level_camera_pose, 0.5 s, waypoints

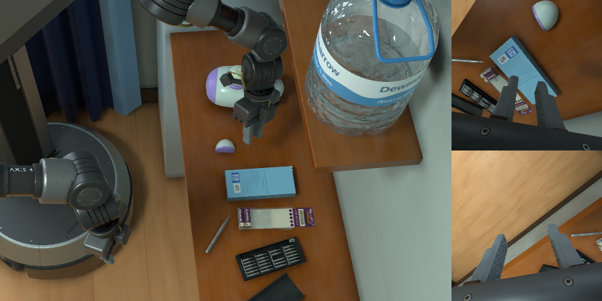R -134 1490 563, 11 99 1, 34 -5 94, 54. L 166 1556 873, -1 95 -30, 71 22 67, 24. Camera 1691, 6 88 47, 100 -7 0
R467873391511599501534495594054 L541889468499595470571522567024

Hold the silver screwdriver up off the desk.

R494888403529595511477495597054 L549894438491565424590538522022
